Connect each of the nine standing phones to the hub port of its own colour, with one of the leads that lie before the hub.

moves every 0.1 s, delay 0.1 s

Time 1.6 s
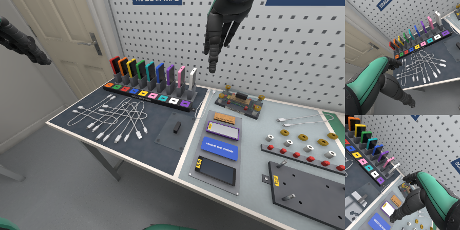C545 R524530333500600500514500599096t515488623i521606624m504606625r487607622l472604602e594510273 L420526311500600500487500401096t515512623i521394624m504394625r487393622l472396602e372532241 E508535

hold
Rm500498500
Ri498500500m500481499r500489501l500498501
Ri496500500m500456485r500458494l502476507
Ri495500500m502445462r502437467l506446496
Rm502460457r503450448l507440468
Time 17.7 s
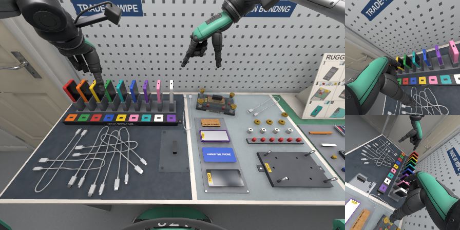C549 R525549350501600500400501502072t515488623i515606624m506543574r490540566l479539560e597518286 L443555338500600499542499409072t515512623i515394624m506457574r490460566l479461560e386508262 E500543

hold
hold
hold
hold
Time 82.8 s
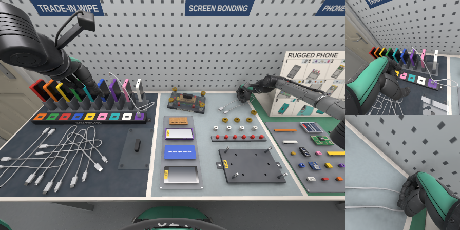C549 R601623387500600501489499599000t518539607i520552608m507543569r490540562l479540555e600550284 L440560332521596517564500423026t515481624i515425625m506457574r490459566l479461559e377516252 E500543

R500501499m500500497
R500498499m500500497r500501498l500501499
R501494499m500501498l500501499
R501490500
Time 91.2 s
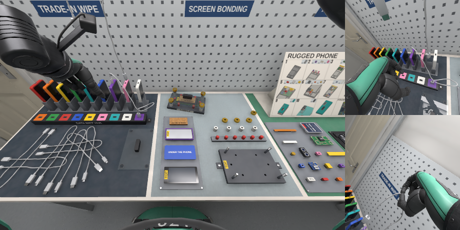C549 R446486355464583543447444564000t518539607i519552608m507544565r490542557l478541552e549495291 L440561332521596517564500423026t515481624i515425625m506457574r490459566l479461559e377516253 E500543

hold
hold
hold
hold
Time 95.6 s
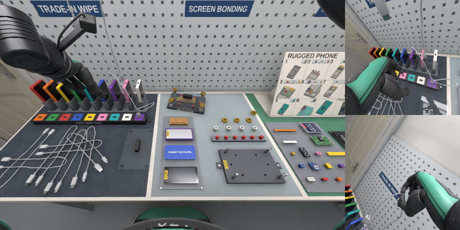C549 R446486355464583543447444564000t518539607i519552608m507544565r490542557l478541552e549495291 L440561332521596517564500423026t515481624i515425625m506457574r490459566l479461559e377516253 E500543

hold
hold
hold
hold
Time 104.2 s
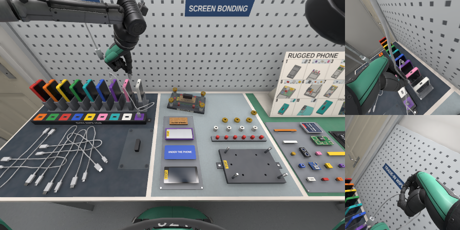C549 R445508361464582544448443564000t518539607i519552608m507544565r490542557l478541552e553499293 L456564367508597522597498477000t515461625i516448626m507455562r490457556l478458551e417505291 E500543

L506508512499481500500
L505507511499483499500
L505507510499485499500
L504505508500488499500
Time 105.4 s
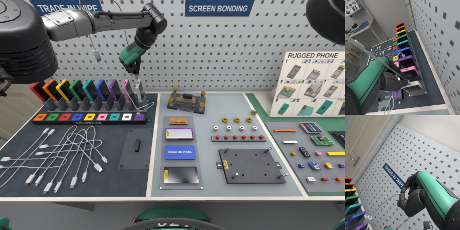C549 R446508361464582544447443564000t518539607i519552608m507544565r490542557l478541552e553499293 L460570376499598521598496522000t515461625i516448626m507455562r490457556l478458551e441515300 E500543

hold
R500499500500494500500t500507496i501494496m500500499 L500500499500498500500
R500499500500488500500i501493496r500501499 L501500498500494500500
R501499501500485500500l500500499 L502501498500491500500
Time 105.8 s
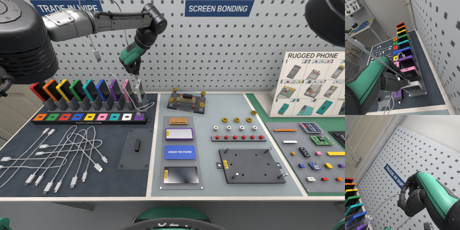C549 R445508361462583542444444561000t518539607i519551608m507544564r490542557l478541552e554500294 L460570376498598521597496524000t515461625i516448626m507455562r490457556l478458551e441515300 E500543

R502499501500484501500m500501499 L503502498500490500500
R501499501500484501500 L502502498500490500500
R501499501500484500500 L501501498501492500500
R500499501501485500500 L501502499501495500500
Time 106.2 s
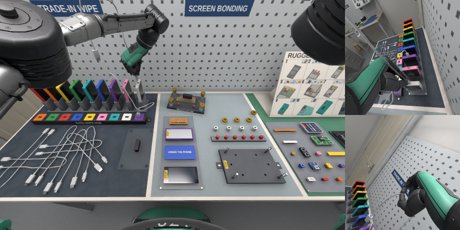C549 R445508361453583532432444547000t518539607i519551608m507545563r490543556l478541551e555506296 L461571375496598520593496537000t515461625i516448626m507455562r490457556l478458551e445518300 E500543

R500499501501485500500 L500504499
R500500500500490500500
L500501500
hold
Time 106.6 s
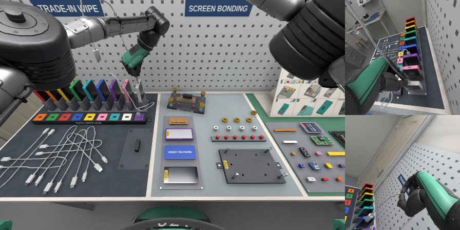C549 R445508361449583523425444535000t518539607i519551608m507545563r490543556l478541551e553513298 L461573374495598521592496540000t515461625i516448626m507455562r490457556l478458551e446519300 E500543

hold
hold
hold
hold
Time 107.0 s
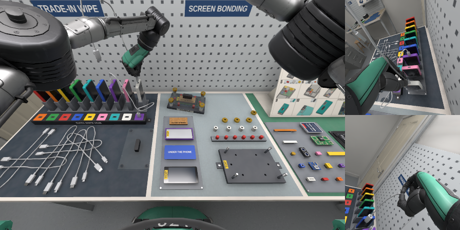C549 R445508361449583523425444535000t518539607i519551608m507545563r490543556l478541551e552513299 L461573375495598521592496539000t515461625i516448626m507455562r490457556l478458551e446519301 E500543

hold
hold
hold
R500499500500493500500 L500500499500499500500
R500500501500486500500
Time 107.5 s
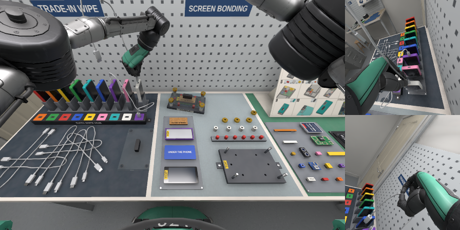C549 R445508361449583523425444535000t518539607i519551608m507545563r490543556l478541551e552513299 L461572375495598521592496539000t515461625i516448626m507455562r490457556l478458551e446519301 E500543

R500501502500481500500e477506499 L500502499
R499501501500482500500 L500503500
R499498500501488500500 L500503500
L500502499
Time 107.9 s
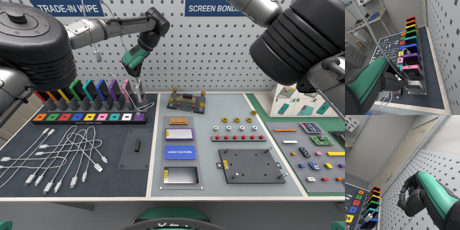C549 R445508361445583511419444517000t518539607i519551608m507545563r490543556l478541551e544516298 L461573374495598521591496540000t515461625i516448626m507455562r490457556l478458551e446520300 E500543

R501499499 L500502499
hold
L500502500
hold
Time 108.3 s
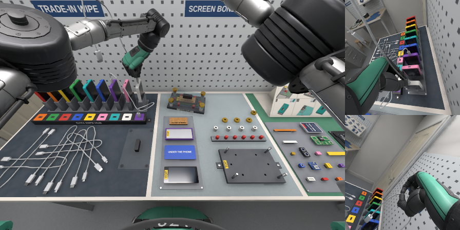C549 R445508360444583510419444513000t518539607i519551608m507545563r490543556l478541551e542516298 L461574374495598521591496540000t515461625i516448626m507455562r490457556l478458551e446520301 E500543

L500502500
hold
hold
L500504501t502482494i503516494
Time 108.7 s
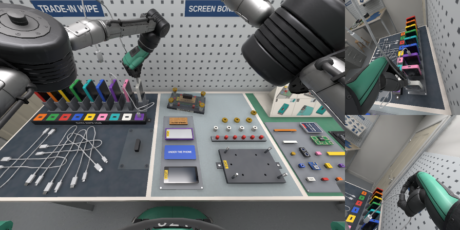C549 R445508360445583510418444514000t518539607i519551608m507545563r490543556l478541551e542516298 L461574374495598521591496540000t515461625i516448626m507455562r490457556l478458551e446520301 E500543

L500505502t502480493i503518493
L500507502
L500508501i502519492
L500509501
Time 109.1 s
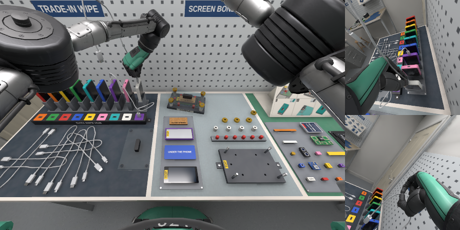C549 R445508360444583510418444514000t518539607i519551608m507545563r490543556l478541551e542516298 L461574375495598521591496540000t517461626i520448626m507455562r490457556l478458551e447521301 E500543

L500511501
L501512501
L501513501
hold
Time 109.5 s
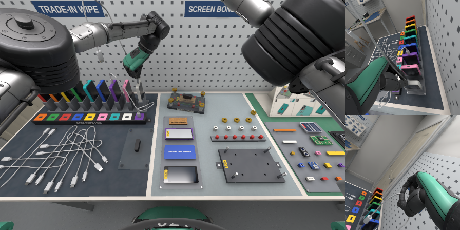C549 R445508360444583510419444513000t518539607i519551608m507545563r490543556l478541551e542516299 L461575375495597522591496540000t515461625i517449626m507455562r490457556l478458551e447521302 E500543

L500512501
hold
hold
L500512501
L500513501
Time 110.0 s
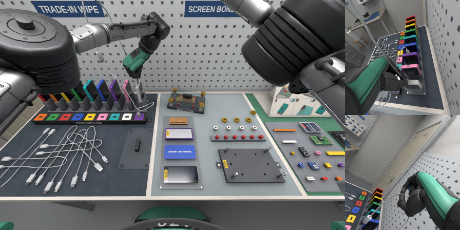C549 R445508360444583510419444513000t518539607i519551608m507545563r490543556l478541551e542516299 L461575376494597522591496540000t515461625i517449626m507455562r490457556l478458551e447521302 E500543

L500514501
L500515501
hold
hold
L500506501e502499500
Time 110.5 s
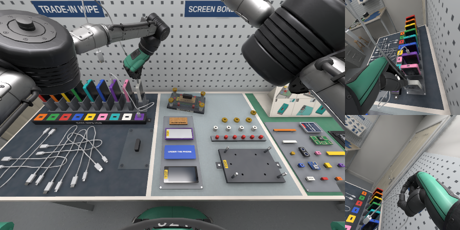C549 R445508360444583510419444513000t518539607i519551608m507545563r490543556l478541551e542516299 L461576375494597522591496541000t515461625i517449626m507455562r490457556l478458551e447522302 E500543

L499501500i503517493
L499500500t501487495i502510496m500500503r500501502l500501501
Lt501500498i500497499m500501506r500501503l501501503
Lt500509499i498489500m500501510r500502508l501502507
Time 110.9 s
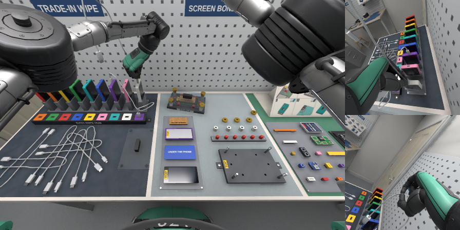C549 R445508360445583510418444514000t518539607i519551608m507545563r490543556l478541551e542515298 L461575375495598521591496540000t516461625i518448626m507455563r490458556l478458551e446520301 E500543

Lt500511500i498487500m500501508r500501505l500501504
Lt500511500i498488500m500500505
Lt500504500i499495500r500500502l500500502
L500500500i500499500
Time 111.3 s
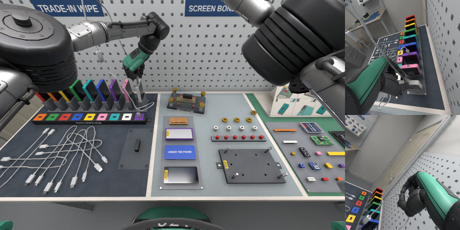C549 R445508360444583510418444514000t518539607i519551608m507545563r490543556l478541551e542515298 L461576375495598521591496540009t515470624i515436625m507456573r490459563l478460556e447520301 E500543

Lt500502500i500498500
R500500500 L500500498500502500500r500500502l500500501
L500500495500505500500
L500499492501508501500t500503500i500497500
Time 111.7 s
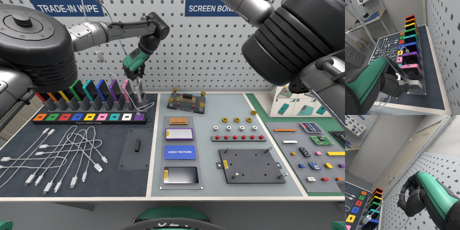C549 R445508360444583510418444514000t518539607i519551608m507545563r490543556l478541551e542515298 L461576374495598521592496539013t515473624i515433625m507456574r490459565l478460558e446520301 E500543

L499499489501511501500t500503500i500497500l501501501
L499499486501514501500t500505500i500495500
L499498484502516501500t500503500i500497500
L500498483502517502500t500505500i500495500e471484490
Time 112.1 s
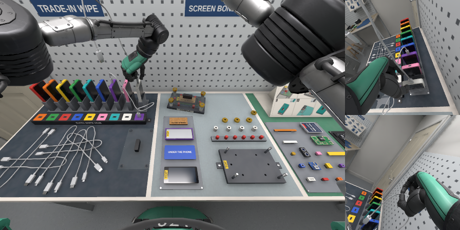C549 R445508360444583510419444514000t518539607i519551608m507545563r490543556l478541551e542515298 L461576371497597523597497525018t515476624i515430625m507456574r490460566l479461560e436515299 E500543

L499498481502518502500t500504500e472484489
L499495476502519501500e469483486
L497491470503518501500e464484482
L494485462504515500500e462483478
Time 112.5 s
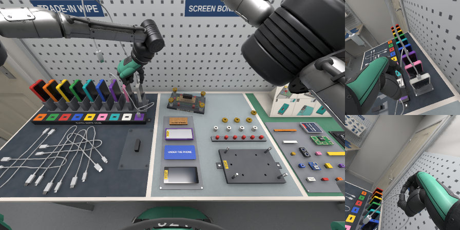C549 R445508360444583509419444514000t518539607i519551608m507545563r490543556l478541551e542515298 L460574363501596527600499500025t515481624i515425625m507456574r490460566l479461560e424509295 E500543

L493481457505513499500e461484474
L492478455506510499500e464485472
L491478455505507499500e466489471
L489474458506506498500e467492469
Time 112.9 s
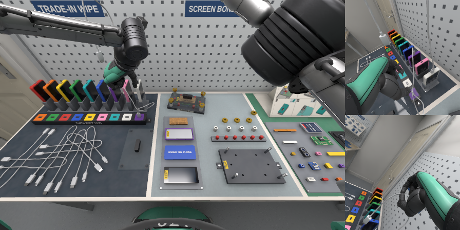C549 R445508361444583509418444514000t518539607i519551608m507545563r490543556l478541551e542516298 L458567348507594534598499481026t515481624i515425625m507456574r490460566l479461560e408502285 E500543

L488471462506506498500e467495467
L485467467507507498500e466498463
L483465472508508498500
L482464480508508498500
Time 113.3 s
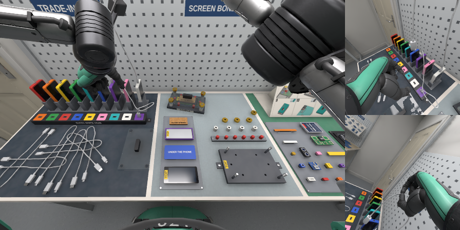C549 R445508360444583509419444514000t518539607i519551608m507545563r490543556l478541551e542515298 L453555332513590542596499472026t515481624i515425625m507456574r490460566l479461560e394500271 E500543

L483467485507507498500
L486472490506506498500
L489478492505505499500
L492483495504504499500
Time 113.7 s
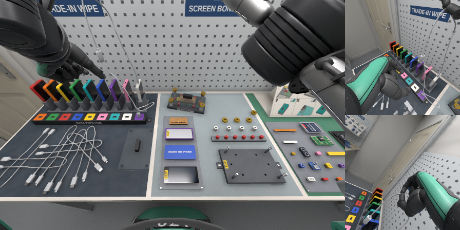C549 R445508360444583510418444514000t518539607i519551608m507545563r490543556l478541551e542515298 L446542326521584549592499462026t515481624i515425625m507456574r490460566l479461560e383505257 E500543

L495488496503502499500
L498494498
L499498499
hold
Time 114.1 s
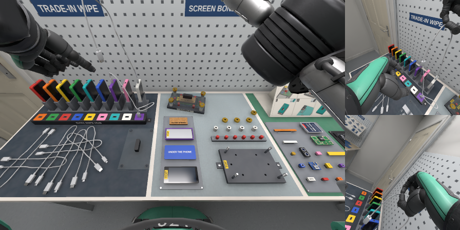C549 R445508360444583510418444514000t518539607i519551608m507545563r490543556l478541551e542515298 L444536324524582552591500458026t515481624i515425625m507456574r490460566l479461560e379508252 E500543

hold
L499500507500501501500
L498500516500502501500
L497501526500503502500e504496506
L496501532499503502500e505494508
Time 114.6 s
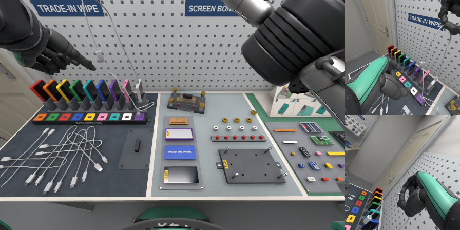C549 R445508360445583510418444514000t518539607i519551608m507545563r490543556l478541551e542515298 L443536327524582552590501457026t515481624i515425625m507456574r490460566l479461560e379508253 E500543

L496501535500503502500
L496501533500503502500
L497501530
L498499526500502501500t500496500i500502500
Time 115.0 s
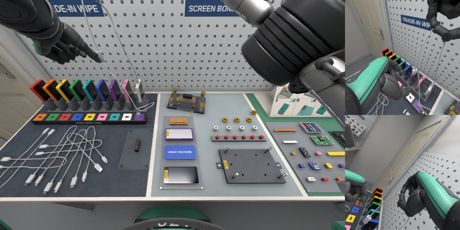C549 R445508361445583510418444514000t518539607i519551608m507545563r490543556l478541551e542515298 L442537340524583550588503453026t515481624i515425625m507456574r490460566l479461560e382506257 E500543

L501499521t500494500i500504500
L503499516i500504500
L503499511t500496500i500504500
L502499508t500499500i500501500e504496504
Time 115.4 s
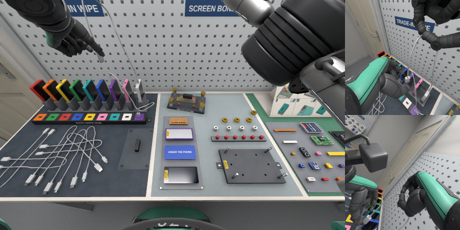C549 R445508361445583510418444514000t518539607i519551608m507545563r490543556l478541551e542515298 L442537349524584549587503452019t515477624i515428625m507456574r490460566l479461560e385505261 E500543

Lt500495499i500506499m500500499r500500498l500499499e503495501
L500500501t500501500i499500500m500500501r499500500l500499500
Lt500497499i500504499m499500500r500500499l500500499
Lt500501501i500500501m500500501r500500501l500500501
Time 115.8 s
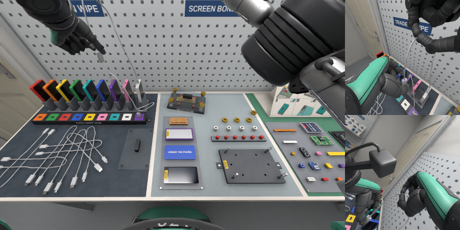C549 R445508361445583510418444514000t518539607i519551608m507545563r490543556l478541551e542515298 L442537352524584549587503452014t515473624i515432625m507456573r490460565l479461559e386504262 E500543

Lt500498500i500502500l500501500
L500499500t500499501i500502501
L500498500t500497499i500504499
Lt500499500i500501500
Lt500496500i500505500
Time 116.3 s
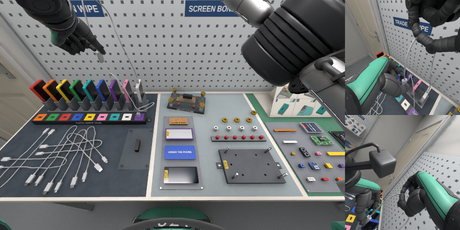C549 R445508361445583510418444514000t518539607i519551608m507545563r490543556l478541551e542516298 L442537352524584549587503452011t515472624i515434625m507456574r490460566l479461559e386504262 E500543

Li500503500
Lt499496500i500505500
Lt500496500i501505500
Lt500496500
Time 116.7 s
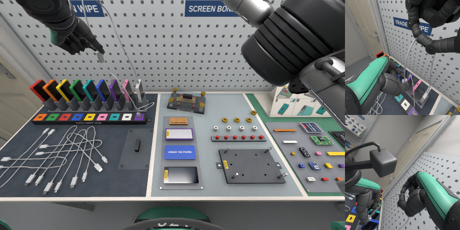C549 R445508361445583510418444514000t518539607i519551608m507545563r490543556l478541551e542516298 L442537352524583549587503452006t515468624i515438625m507456574r490460566l479461559e386504262 E500543

Lt500496500i500505500
Lt500496500i500505500
Lt500496500i501505500
Lt500496500i501505500
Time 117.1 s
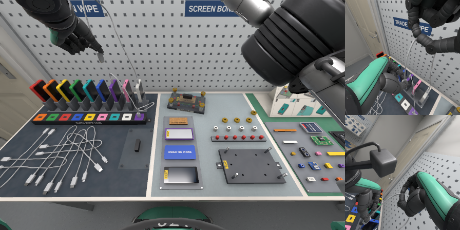C549 R445508361445583510418444514000t518539607i519551608m507545563r490543556l478541551e542516298 L442537352524583549587503452000t515463624i516444626m507456574r490460566l479461559e386504262 E500543

Lt500495500i501505499
Lt500494500i501506499
Lt500493499i501506498
Lt500492499
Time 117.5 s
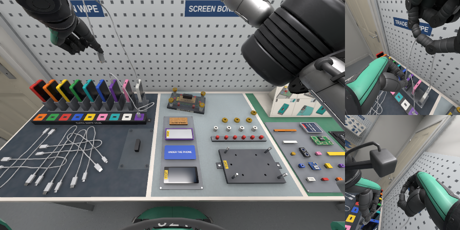C549 R445508361445583510418444514000t518539607i519551608m507545563r490543556l478541551e542516298 L442537352524583549587503452000t515461625i517446626m507456574r490460566l479461559e386504262 E500543

Lt500494498
Lt500488496i501510496m500500498r500500498l500499499
Lt500487496i501511496m500500497r500500497l501500497
Lt500489497i501507498m500500497l501499497
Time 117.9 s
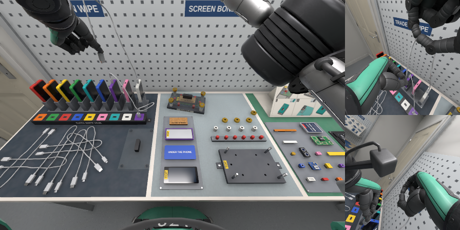C549 R445508361445583510418444514000t518539607i519551608m507545563r490543556l478541551e542516298 L442537352524583549587503452000t516461626i517450625m507456574r490460566l479461559e386504262 E500543

Lm500500497r500500497
Lm500500497r500500497l500499498
Lm500500497
Lm500500497r500499498l500499498
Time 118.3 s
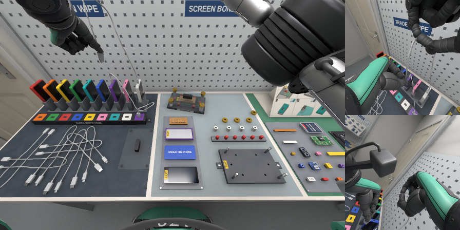C549 R445508361445583510418444514000t518539607i519551608m507545563r490543556l478541551e542516298 L442537352524584549587503452000t516460626i517449625m507456569r490460561l479460555e386504262 E500543

R501501499 L500500499t500489497i502508497
R505508496499502500500 L500505498500502500500t500488497r499499498
R510518493498503500500e532512506 L499510497499505499500i501509497m500500499l500500499
R513529490497504500500 L498518496499509499500
R513537488496505500500 L498523496499511499500i501510496m500499499r500499499
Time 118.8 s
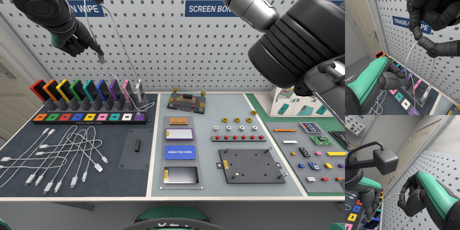C549 R447511359445583510419444516000t518539607i519551608m507545563r490543556l478541551e548518300 L442539351526584548586503449000t516460626i517449625m507456567r490459559l479459554e385505261 E500543

R512544486496505500500 L497528494498513498500t500488496m500499499
R511548485496505500500 L495530494498514498500r500499499l500500499
R510551484497505500500e533517498 L495532493498515498500i502512496m500500499
R509552484497505499500e529512496 L496532493498515498500t500489496r500500499
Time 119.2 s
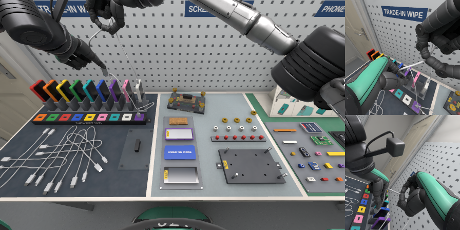C549 R452529354446583510420445525000t518539607i519551608m507545563r490543556l478541551e563527300 L441550349535584541576500435000t515458626i516448626m507455565r490458558l478459553e379514256 E500543

R508552485496505499500e523511496 L496531494498516498500t500488496m500500499
R507551486496505499500e518510496 L496531496498516498500i502512496m500500499r500500499l501499499
R508551489496505499500e516509496 L496532498497516498500m500500499r500499499
R509547491496504500500e514507496 L496533500497517498500t500486496m500500499l500499499
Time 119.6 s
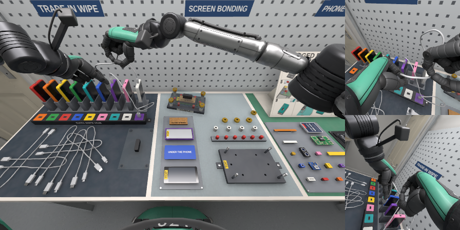C549 R455550348447584510422447534000t518539607i519551608m507545563r490543556l478541551e574532299 L439563346545584529560496420000t516460626i517449626m507455564r490458557l478459552e374523249 E500543

R508546494496504500500e510507497 L497533502497518498500r500499499
R507545495497505499500e508508497 L497532503498518498500t500485495i502513495
R506544497497505499500e502511499 L498531504497518498500t501484495i503515495m500500499
R505543498497504499500e500516499 L498531505497518498500e502505509
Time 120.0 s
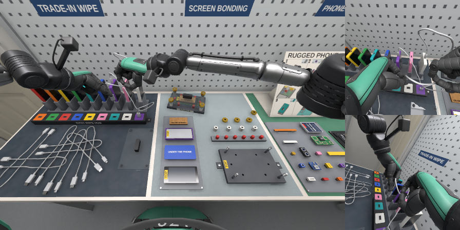C549 R458569345448585509425449542000t518539607i519551608m507545563r490543556l478541551e578535297 L438577346553584513538491408000t515459626i516448626m507455563r490457556l478458551e373527246 E500543

R504542500497504500500e500523498 L498531506497518498500t500484494i502516494e503507514
R503541501498504500500e499528497 L499531507498517498500
R506537503498504500500 L502527508499514498500
R509531503498503500500 L506524506499509499500
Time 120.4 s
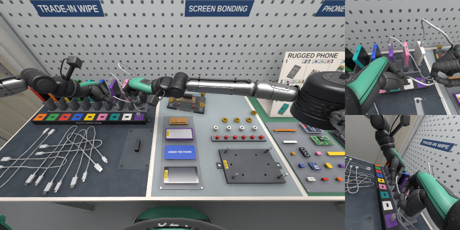C549 R460587345449585509427451548000t518539607i519551608m507545563r490543556l478541551e579543296 L438589348557582496513486402000t516460626i517449625m507455563r490457556l478458551e375529252 E500543

R511524504499503500500 L509519504
R511519503499502499500 L510515503500501500500
R508513502 L508511503
R506509501500501500500 L505508502
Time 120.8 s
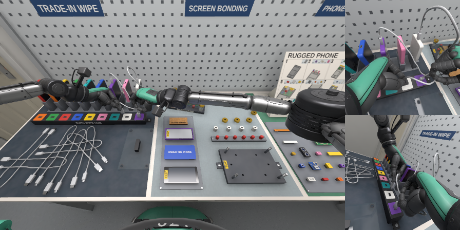C549 R464598346450586509429453552000t518539607i519551608m507545563r490543556l478541551e580550294 L441598350557581490505484401000t516460626i517449625m507455563r490457556l478458551e377530258 E500543

R503505501
hold
R500499500
hold
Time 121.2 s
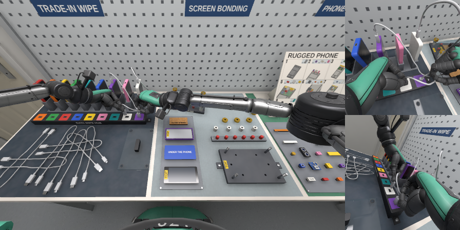C549 R466600347450586510429453552000t518539607i519551608m507545563r490543556l478541551e581552294 L443600350557581490505485401000t516460626i517449625m507455563r490457556l478458551e378530260 E500543

L501500500500501500500
R499500498499501500500 L501501500500503500500
R499500498499503500500 L502502501500504500500
R500500497500504500500 L502502501500505500500
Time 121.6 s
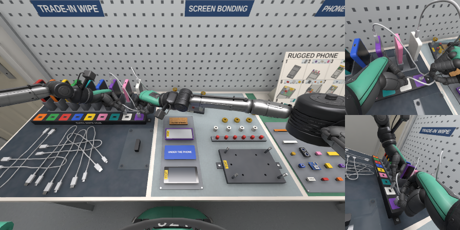C549 R465601346450586509430453553000t518539607i519551608m507545563r490543556l478541551e581552294 L443601350557581489503484401000t516460626i517449625m507455563r490457556l478458551e378530260 E500543

R500499498501504500500 L502503501500505500500
R500499498500504500500 L501504500
R499499498500504500500 L500505499500501500500
R500499498
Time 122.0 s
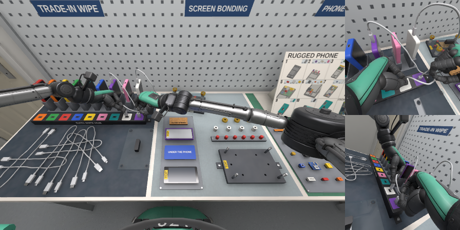C549 R465600345451586512433453557000t518539607i519551608m507545563r490543556l478541551e581560290 L443602351556581486497484401000t516460626i517449625m507455563r490457556l478458551e379531262 E500543

L500501500
L500501500
R500500500 L500502500
L500503500
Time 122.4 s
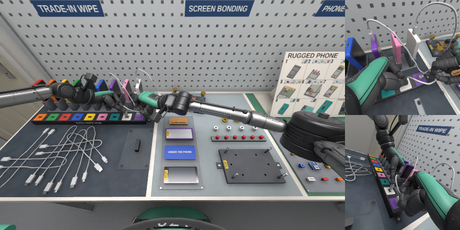C549 R465600345451586513434453558000t518539607i519551608m507545563r490543556l478541551e581562289 L443603351556581486497485401000t516460626i517449625m507455563r490457556l478458551e379531262 E500543

L500503500
hold
hold
hold
L500503499t501479493i503518493
